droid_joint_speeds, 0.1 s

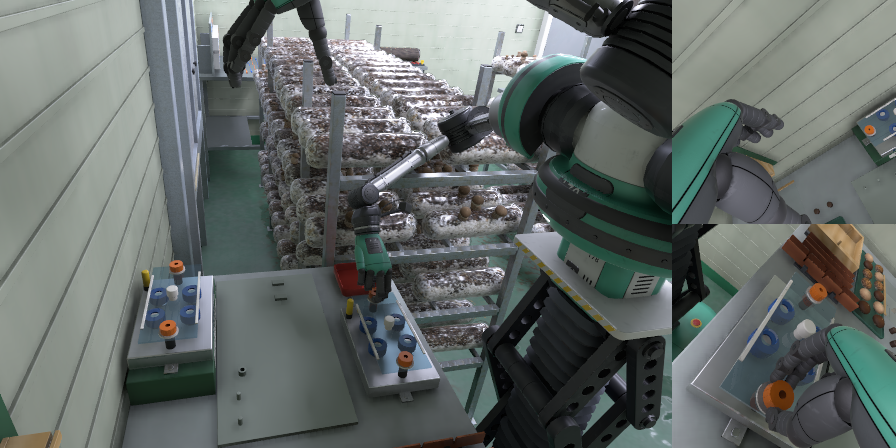R joints -3 67 -26 108 96 -61 -81, 292 -258 84, 0 0 -100, -5 100 0, 20, tips 13 29 124, 23 64 125, 6 64 125, -10 40 61, -21 40 55. L joints 121 5 -86 61 -97 91 -124, 533 -51 606, 0 0 -100, -100 0 0, 96, tips 15 12 123, 21 -106 124, 4 -106 125, -13 -107 122, -28 -104 102. Torso joints 448. Base. Camera 603 526 720, -22 -85 -48, -97 22 6

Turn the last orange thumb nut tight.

[-0.89, 0.69, 0.21, 0.60, -0.79, 1.77, 2.35, 0.95, 0.000, 0.000, 0.000, 0.000, 0.000, 0.000, 0.000, 0.000, 0.000, 0.000, 0.000, 0.000, 0.000, 0.000, 0.000, 0.00, -0.01, 0.00, 0.00, 0.00, 0.00, 0.00, 0.00, 0.000, 0.000, 0.000, 0.000, 0.000, 0.000, 0.000, 0.000, 0.000, 0.000, 0.000, 0.000, 0.000, 0.000, 0.000, 0.000, 0.000, 0.000, 0.00]
